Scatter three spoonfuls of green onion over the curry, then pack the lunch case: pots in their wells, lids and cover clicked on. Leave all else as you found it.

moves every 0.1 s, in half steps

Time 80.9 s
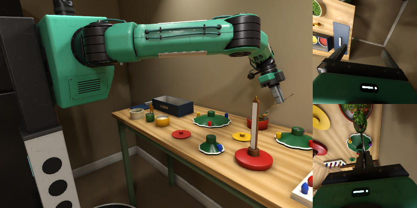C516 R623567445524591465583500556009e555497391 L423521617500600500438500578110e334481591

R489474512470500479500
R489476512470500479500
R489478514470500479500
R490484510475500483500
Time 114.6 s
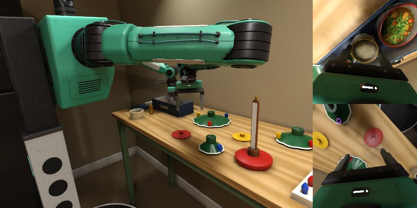C516 R529571460500600500401500516096e549504369 L519592552500600500523500597082e438498581

hold
hold
R508498491500506500460 L496502501500500500510
R523498480500512500460 L498498502500500500505
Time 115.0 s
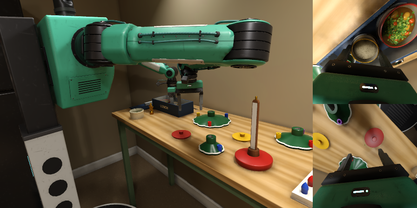C516 R530571459500600500401500517082e549504368 L519592552500600500523500597082e438498581

R545498462500520500462 L498488502
R562496448500528500500 L498466500
R575496434500534500500 L496438499e493464505
R580496431500538498500 L492414498e488450508
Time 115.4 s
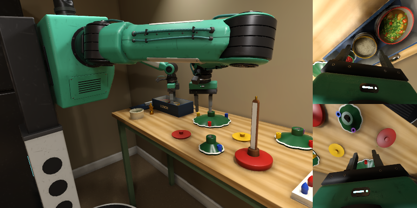C516 R544571447500600500408499538044e543502356 L518583552500600500523500597087e437494582

R582498429498538498500 L475406503e472442517
R582500429498538500500 L452414506
R582496431500538500500 L430422510
R580496431500538498500 L416432509
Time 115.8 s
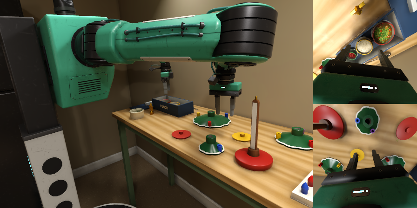C516 R562571432500600500422500562044e536500345 L508566553500600500523500597087e428482587

R582496429500536498500 L410438508
R582498429500536500500 L410440508e422462529
R582498429498538500500 L414442509e424462523
R582498431498538500500 L421446508
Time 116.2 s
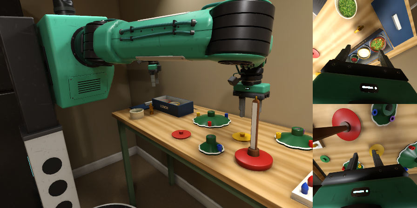C516 R580571417499600500442500581044e532498339 L490554555500600500523500597087e411474594

R584498432500538498500 L440460506
R584496432500538498500 L460472504
R582498429498538498500 L481486504
R582500429498536500500 L492496500500500500500
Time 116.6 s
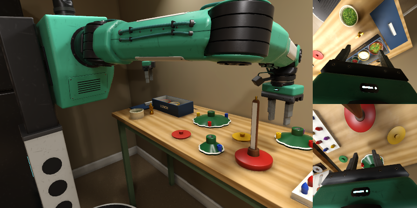C516 R598571402500600500466500594044e531499339 L483549556500600500523500597087e402471596

R582506431500536500500e515500517
R579512433500536498500e521500525
R577526434498536498500 L498498502
R572538438498534498500
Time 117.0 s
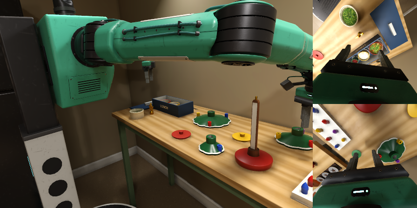C516 R615576388499600500492500600044e535499343 L483549556500600500523500597087e402471596

R569546443500532498500
R562546448500528498500
R545534460498520500500
R527520477498512498500
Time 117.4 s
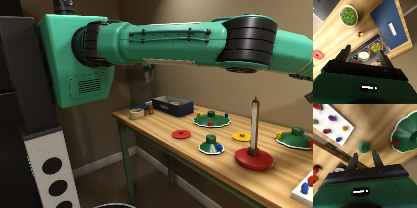C516 R627584378499600500510500599044e540504351 L484549556500600500523500597087e402471596

R512506492498506498500
R500500498
hold
hold
hold
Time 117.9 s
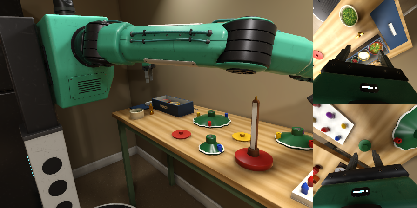C516 R628585378500600499512501599044e541504353 L483549556500600500523500597087e401471596

R496510501
R496526501502500500500
R496548501
R496562499
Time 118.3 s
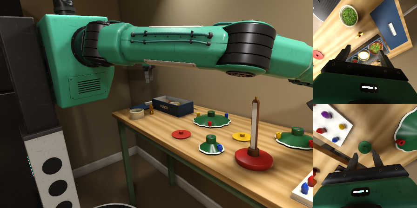C516 R628591378500600500512500599044e542507354 L483549556500600500523500597087e401471596

R496556501
R496536499
R496514501
R496502501
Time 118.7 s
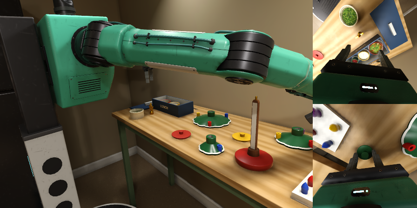C516 R627599378500600500512500599044e542510357 L483549556500600500523500597087e402471596

R498502500500500500470
hold
R498504502
hold
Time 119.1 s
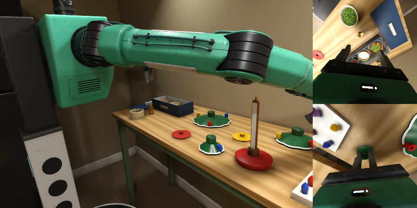C516 R627599377500600500512500599020e543511358 L483549556500600500523500597087e402471596

hold
R495504503500500498492
hold
hold
hold
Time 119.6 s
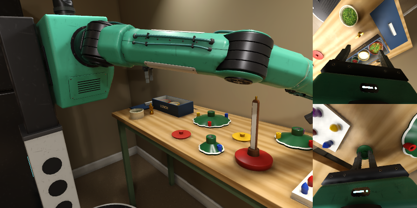C516 R627599377500600500512500599020e542510357 L483549556500600500523500597087e402471596

R495488505
R491470512
R479444530500504500500
R462430553500508500500
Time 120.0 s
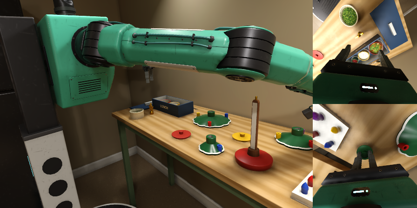C516 R626594380500600500513500599020e541508354 L484549556500600500523500597087e402471596

R450428571500508500500
R446440581502510502500
R443462588502510502500
R440478594502512502500e505490505
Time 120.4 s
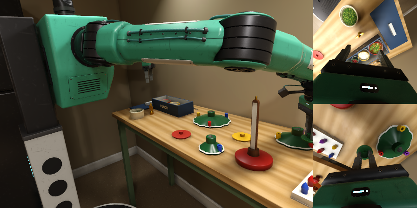C516 R617583394500600500519500598020e538503349 L483549556500600500523500597087e401471596

R439488596500512500500e508494512
R437490597500512500500e512496519
R435492597500510500500
R437492595502510500500
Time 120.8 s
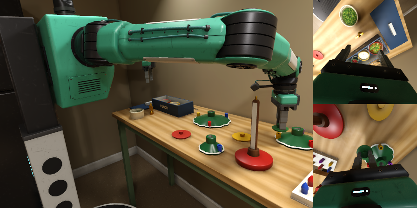C516 R603581417501600499528500596020e540502351 L483549556500600500523500597087e402471596

R439492596502512502500
R439492596502512502500
R437492597500512500500
R437492597500512500500
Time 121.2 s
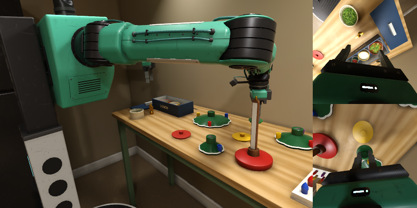C516 R591580437500600500536500593020e544503358 L484549556500600500523500597087e402471596

R437492595500510500500
R439492596500510500500e526506563
R439492596500512500500e525504567
R437492595502512500500e524502570
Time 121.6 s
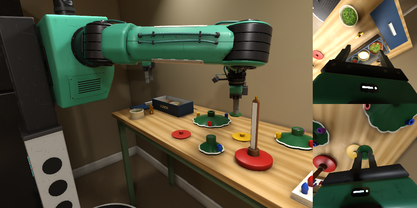C516 R578578457500600500544500590020e549504370 L483549556500600500523500597087e402471596

R438494593502512500500e521508574
R437492595500510500500
R437492595500510500500
R437492595500512500500
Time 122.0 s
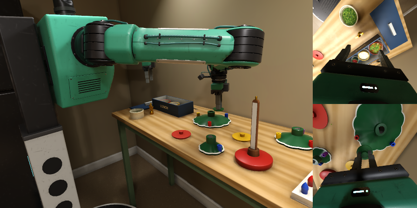C516 R565577477500600500551500586020e553506386 L483549556500600500523500597087e402471596

R439492596502512500500
R439492596502510500500
R438494593500510500500
R438492593500512500500e498502600
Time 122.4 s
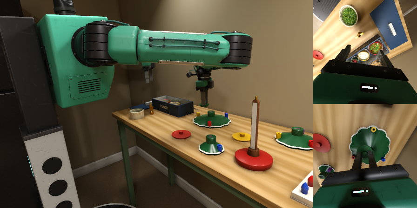C516 R553576497500600500558500582020e554508405 L483549556500600500523500597087e402471596

R440492594500512500500
R440492594502512500500
R438494593502512500500
R440494592500510500500
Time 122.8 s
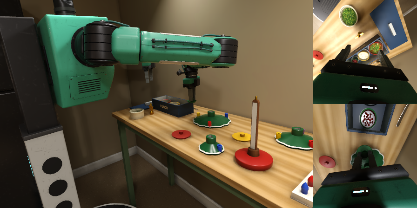C516 R540575517500600500565500576020e552509425 L483549556500600500523500597087e402471596

R445494585500510500500
R452496574502508498500
R468508546502506498500
R484516519
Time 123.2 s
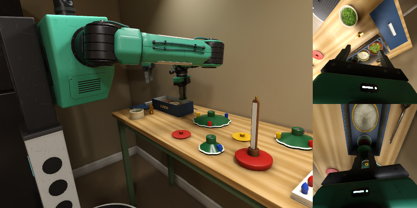C516 R531575532500600500569500572020e547510441 L483549556500600500523500597087e402471596

R495514503
R500506500
R500502498
hold
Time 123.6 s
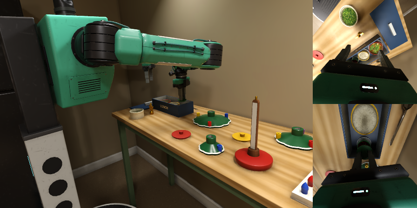C516 R530578534500600500570500572020e546511442 L483549556500600500523500597087e402471596

hold
hold
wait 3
R501498496
hold
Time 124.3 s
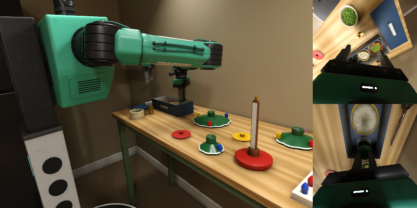C516 R531578533500600500570500572020e546511442 L483549556500600500523500597087e401471596

hold
hold
R496510497495500497500
R494524499491500492500
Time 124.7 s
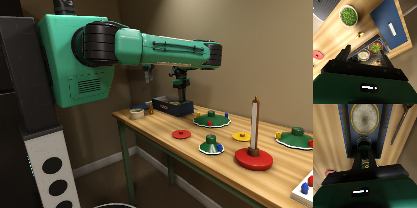C516 R530579533502600498570500572020e546511442 L483549556500600500523500597087e401471596

R494532499490500490500
R496532499493500492500
R496524497497500495500
R498514498
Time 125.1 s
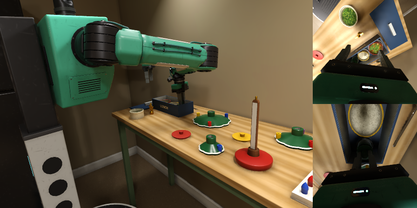C516 R530586534507600494570500572020e544513446 L483549556500600500523500597087e402471596

R498506498
R498504500
R496500501
R496502501
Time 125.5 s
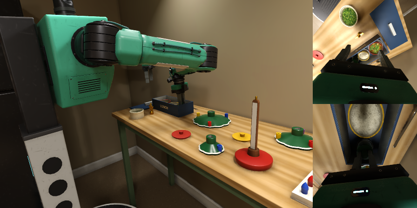C516 R529586534507600494570500572020e543514447 L483549556500600500523500597087e402471596

R496504501503500505500
R496506499507500508500
R498508498511500508500
R501514496511500508500
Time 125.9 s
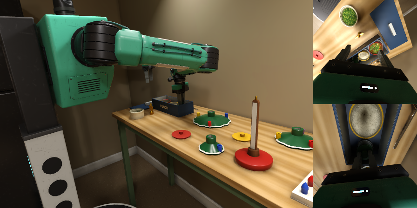C516 R529586534502600498570500572020e544515445 L483549556500600500523500597087e402471596

R501522494
R501532496504500503500
R501542496
R501550496
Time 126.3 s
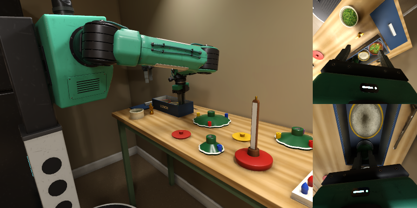C516 R529586534501600499570500572020e544516444 L483549556500600500523500597087e402471596

hold
hold
R501542494
R501532494
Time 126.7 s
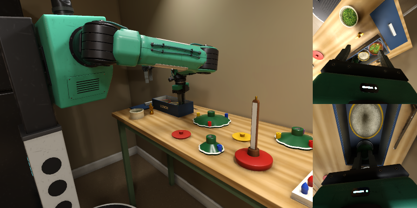C516 R529586534501600498570501572020e544516445 L483549556500600500523500597087e402471596

R501516494
R501500496
R501490496
R501484496
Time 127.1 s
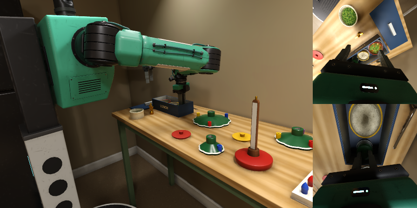C516 R530586534500600500570500572020e545516443 L484549556500600500523500597087e402471596

R497484495
hold
hold
R500498500
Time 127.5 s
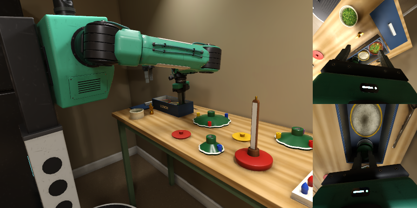C516 R529584534500600500570500572020e545515443 L483549556500600500523500597087e401471596

hold
hold
hold
R499490496
R501480494
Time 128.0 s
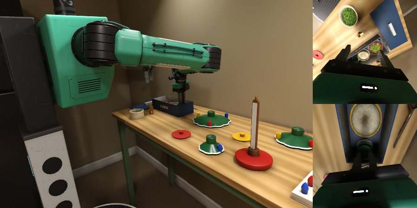C516 R529584534500600500570500572020e545514443 L483549556500600500523500597087e401471596

R504468493
R506462493500502500500
R505472495
R501488494
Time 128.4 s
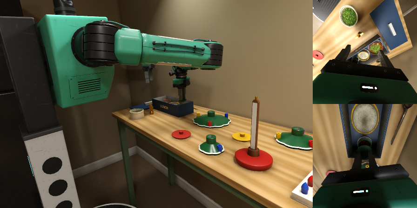C516 R530577533500600500570500571020e547511441 L483549556500600500523500597087e401471596

hold
R500498498
hold
hold
